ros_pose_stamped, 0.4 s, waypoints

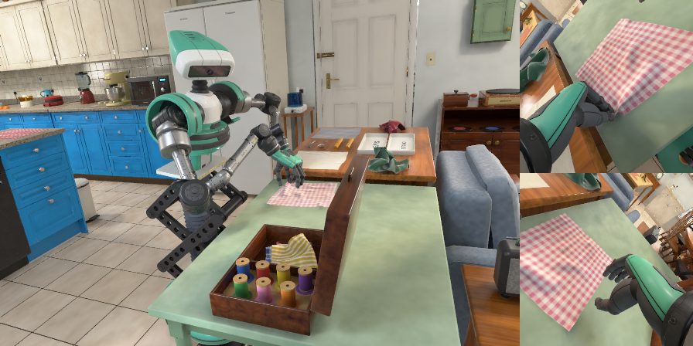R 419 -60 89, -6 -1 -100, 97 24 -6, 48, tips 15 16 125, 21 78 125, 4 79 125, -13 79 121, -28 81 109. L 355 158 19, -16 0 -99, -97 20 16, 0, tips 15 -40 126, 22 -52 126, 4 -46 125, -13 -47 122, -28 -49 109. Base. Camera 812 -1269 564, -37 87 -32, 93 36 -9
right_pose: {position: {x: 0.4194, y: -0.0595, z: 0.0889}, orientation: {x: -0.617, y: -0.786, z: 0.022, w: 0.023}}
right_gripper: {position: 0.0477}
right_thumb: {thumb_x: 0.0147, thumb_y: 0.0156, thumb_z: 0.1245}
right_index: {index_x: 0.0210, index_y: 0.0780, index_z: 0.1255}
right_middle: {middle_x: 0.0036, middle_y: 0.0785, middle_z: 0.1254}
right_ring: {ring_x: -0.0127, ring_y: 0.0791, ring_z: 0.1212}
right_little: {little_x: -0.0276, little_y: 0.0807, little_z: 0.1092}
left_pose: {position: {x: 0.3549, y: 0.1576, z: 0.0190}, orientation: {x: 0.630, y: -0.773, z: -0.052, w: 0.060}}
left_gripper: {position: 0.0000}
left_thumb: {thumb_x: 0.0149, thumb_y: -0.0404, thumb_z: 0.1261}
left_index: {index_x: 0.0215, index_y: -0.0515, index_z: 0.1259}
left_middle: {middle_x: 0.0043, middle_y: -0.0464, middle_z: 0.1252}
left_ring: {ring_x: -0.0129, ring_y: -0.0469, ring_z: 0.1221}
left_little: {little_x: -0.0276, little_y: -0.0493, little_z: 0.1092}
base: {forward: 0.0000, left: 0.0000, turn_left: 0.000}

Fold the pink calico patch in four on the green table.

right_pose: {position: {x: 0.4199, y: -0.0590, z: 0.0882}, orientation: {x: -0.621, y: -0.783, z: 0.024, w: 0.025}}
right_gripper: {position: 0.0474}
right_thumb: {thumb_x: 0.0149, thumb_y: 0.0157, thumb_z: 0.1245}
right_index: {index_x: 0.0209, index_y: 0.0778, index_z: 0.1254}
right_middle: {middle_x: 0.0036, middle_y: 0.0786, middle_z: 0.1254}
right_ring: {ring_x: -0.0126, ring_y: 0.0793, ring_z: 0.1212}
right_little: {little_x: -0.0279, little_y: 0.0802, little_z: 0.1094}
left_pose: {position: {x: 0.3408, y: 0.1607, z: 0.0210}, orientation: {x: 0.628, y: -0.771, z: -0.068, w: 0.081}}
left_thumb: {thumb_x: 0.0160, thumb_y: -0.0584, thumb_z: 0.1202}
left_index: {index_x: 0.0204, index_y: -0.0426, index_z: 0.1223}
left_middle: {middle_x: 0.0046, middle_y: -0.0435, middle_z: 0.1238}
left_ring: {ring_x: -0.0128, ring_y: -0.0474, ring_z: 0.1220}
left_little: {little_x: -0.0276, little_y: -0.0500, little_z: 0.1092}
base: {forward: 0.0000, left: -0.0001, turn_left: 0.000}
